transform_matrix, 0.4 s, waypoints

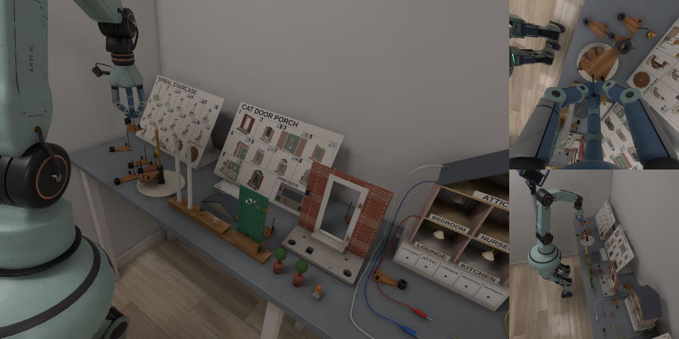R 335 202 1073, 3 1 -100, 100 -9 3, 0, tips 0 -8 146, 6 3 146, -8 5 146. Base. Camera -152 -559 1418, 73 44 -52, 57 -82 10
matrix: 0.089 0.996 0.032 0.335 0.996 -0.089 0.007 0.202 0.010 0.031 -0.999 1.073; gripper: 0.000; thumb: 0.000 -0.008 0.146; index: 0.006 0.003 0.146; middle: -0.008 0.005 0.146
base: 0.000 0.000 0.000

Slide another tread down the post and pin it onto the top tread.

matrix: 0.567 0.823 0.036 0.328 0.824 -0.567 -0.001 0.152 0.020 0.030 -0.999 1.109; thumb: 0.000 0.000 0.142; index: -0.003 -0.002 0.140; middle: 0.002 -0.002 0.139
